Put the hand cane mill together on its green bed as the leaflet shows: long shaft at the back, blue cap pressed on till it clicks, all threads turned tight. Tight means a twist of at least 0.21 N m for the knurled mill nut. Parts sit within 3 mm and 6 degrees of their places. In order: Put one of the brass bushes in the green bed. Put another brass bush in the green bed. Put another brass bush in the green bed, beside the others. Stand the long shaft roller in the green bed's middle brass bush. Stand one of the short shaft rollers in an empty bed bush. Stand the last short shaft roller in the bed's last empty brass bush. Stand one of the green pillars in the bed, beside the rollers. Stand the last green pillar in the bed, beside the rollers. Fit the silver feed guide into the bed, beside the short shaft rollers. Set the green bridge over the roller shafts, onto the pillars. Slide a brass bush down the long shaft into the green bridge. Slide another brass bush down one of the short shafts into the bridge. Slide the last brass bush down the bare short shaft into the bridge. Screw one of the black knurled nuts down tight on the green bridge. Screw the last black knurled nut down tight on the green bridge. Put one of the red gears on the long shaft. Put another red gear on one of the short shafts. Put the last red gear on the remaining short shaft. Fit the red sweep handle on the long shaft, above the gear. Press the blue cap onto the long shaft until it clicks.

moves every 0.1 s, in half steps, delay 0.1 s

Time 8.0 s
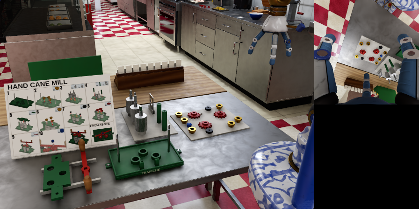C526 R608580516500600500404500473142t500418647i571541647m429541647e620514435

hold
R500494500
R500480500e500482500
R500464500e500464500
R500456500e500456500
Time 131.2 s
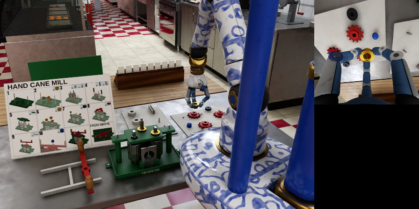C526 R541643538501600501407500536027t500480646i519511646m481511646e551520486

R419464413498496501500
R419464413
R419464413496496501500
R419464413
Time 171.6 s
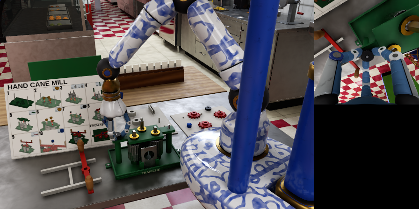C526 R463639469502600501578499438024t500481645i518511646m482508645e522522467

hold
hold
R501498502500544500500
R501498502500590500500
R502500503501604502500
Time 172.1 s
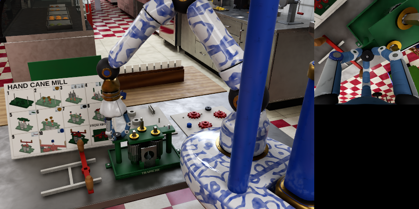C526 R463639469503600501561499421023t500481645i519510646m483509645e522522466

R502498503501606502500
R504498502500608500500e491494470
R504500502500606500500
R503498501500606500500
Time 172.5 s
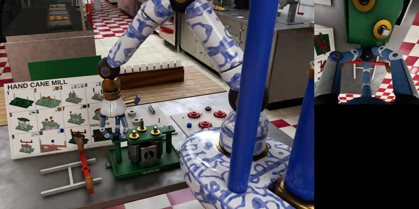C526 R463639469502600499484499401023t500481645i519510646m483509645e520520460

R504498499500608500500
R504500499500608500500
R504498499500606500500i470484479
R503498498500606500500
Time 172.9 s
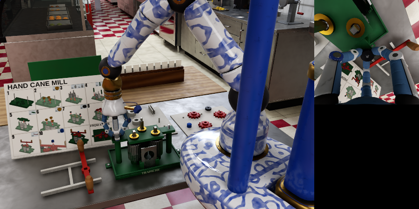C526 R463639469501600497417499444023t500481645i519510646m483509645e519520455

R503500498500606500500
R502500496500606500500
R502500496500606500500
R501500494500606500500e491500462
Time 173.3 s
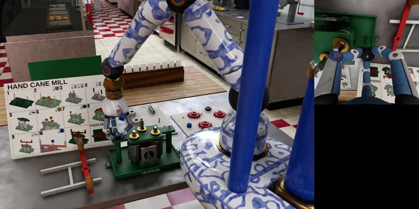C526 R463639469499600497403499523023t500481645i519510646m483510645e518519450

R501500494500606500500
R499500496502608499500t500520489i468486480
R498500494500604500500
R497500495500586500500i467487479m525484482
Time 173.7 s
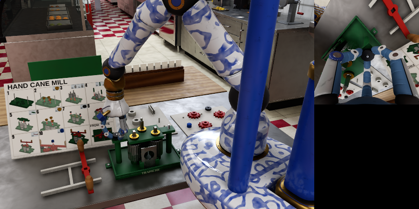C526 R464639469498600499450500586023t500482645i520509646m484511645e516519442

R496500498500568500500
R496498498500560500500
R496498498500558500500i466489479m524482482
R496500498502544499500
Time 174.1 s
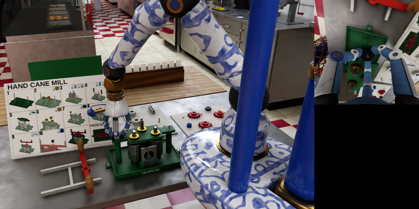C526 R464639468497600500494500600024t500482645i521508646m486512645e515520438

R500500500500498500500t501520489i465491479m522479482
hold
hold
Rt501520489i464491479m522479482
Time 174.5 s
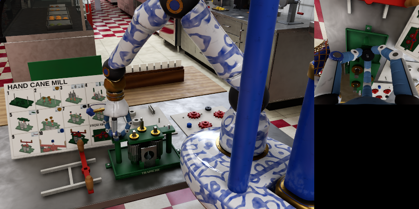C526 R464639468497600500504500600023t500482645i521508646m485512645e515520437

hold
Rt501518490i467489480m522484484
Rt500508496i485495493m510491494
Rt500499500i500500501m500500501
Ri500501500m499500500
Rt500499500i500501500m498500500
Rt500499500i501502500m498500500
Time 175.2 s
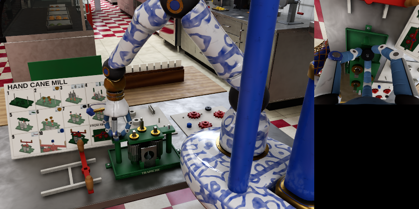C526 R464639468497600500504500600027t500479645i523509647m484513646e515520437

Rt500498500i502502500m497501500
Rt500498500i502502500
Rm497501500
Ri501502500
R500500500i501502500
R500484500
R500464500m498500500
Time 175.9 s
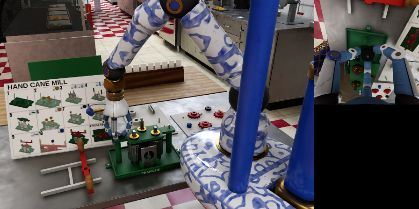C526 R464639468498600500504500600033t500477645i525511646m481514645e515520437

R503458508500498500500t500496500i501502500m496501500
R504464517500496500500t500495501m495501501
R512482543500492500500t500495501i501502500
R522500575499484498500m497500501
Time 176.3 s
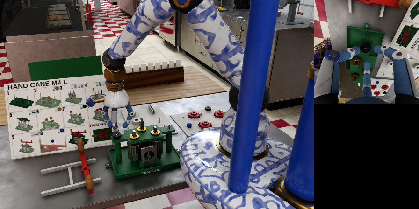C526 R464631471497600500502500600039t500473646i526513646m477515646e519517437

R532512600499478498500
R540518611502476499500i500501500
R547520611502476499500t500499500
R552522612502476499500
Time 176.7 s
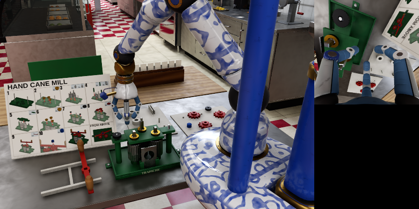C526 R472634493498600499485500599042t500471646i526514646m475514646e518519448

R556522610500476500500
R561522606500476500500
R565522603502474499500
R572522601502474499500e512522564
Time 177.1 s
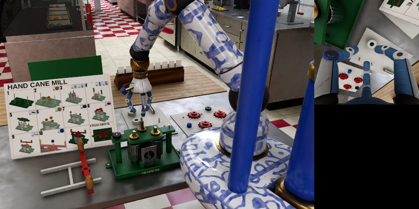C526 R484639518499600499467501594043t500470646i526515646m475514646e518523464

R577524595503476501500e517524564
R582524592503476501500
R586522587502474499500
R591522583502474499500
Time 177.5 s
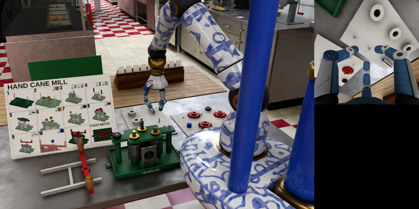C526 R499644536499600499452500588043t500470646i526515646m475514646e523528479

R593522577502476499500
R597522572502476499500
R602522568502476499500
R604522564500476500500
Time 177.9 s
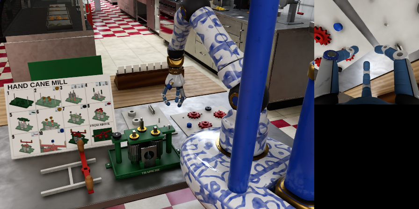C526 R523649556500600499434500575043t500470646i526515646m475514646e532534493

R607522558500476500500
R609522554502474499500
R610522548502476499500
R606522542503478501500e557530534
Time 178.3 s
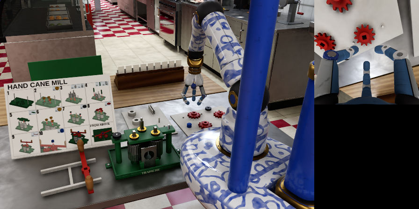C526 R547654569500600499420501561043t500470646i526515646m475514646e546540505

R586524531502480499500
R558526518502486499500
R531520510
R509508503502498499500
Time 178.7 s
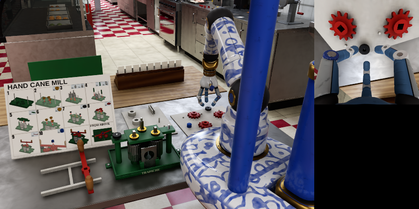C526 R563660575500600500413500550043t500470646i526515646m475514646e556547511

hold
hold
R500500500
hold
R500504500
